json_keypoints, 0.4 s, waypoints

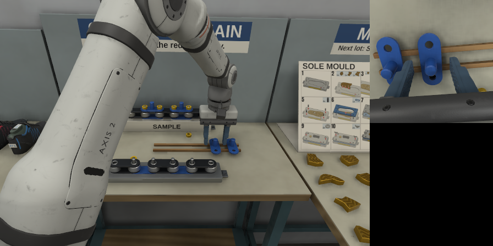R 552 -291 32, 0 0 -100, -2 100 0, 50. Camera -73 -183 457, 87 -1 -50, 0 -100 2
{"arm": {"points": [551.8, -290.7, 152.4, 552.2, -326.1, 32.5, 550.9, -255.9, 32.3]}}

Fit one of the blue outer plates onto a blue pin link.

{"arm": {"points": [551.0, -290.9, 140.4, 551.2, -315.6, 20.5, 550.4, -267.3, 20.3]}}
